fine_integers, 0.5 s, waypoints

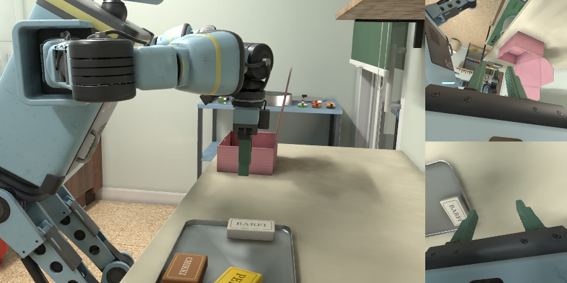R 452 -352 925, -1 2 -100, 13 99 2, 72. L 368 361 1048, -3 -77 -64, 100 0 -4, 36. Base. Camera 381 -1272 1168, 1 98 -21, 100 0 2
45192,-35250,92515,-2015,-31232,-277,7163,36757,36052,104758,17009,17243,-8299,3607,0,0,0

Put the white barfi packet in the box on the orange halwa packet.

45776,-48220,90974,-1579,-31310,-164,7163,36766,36042,104627,17014,17263,-8321,3607,-3,-9,-1
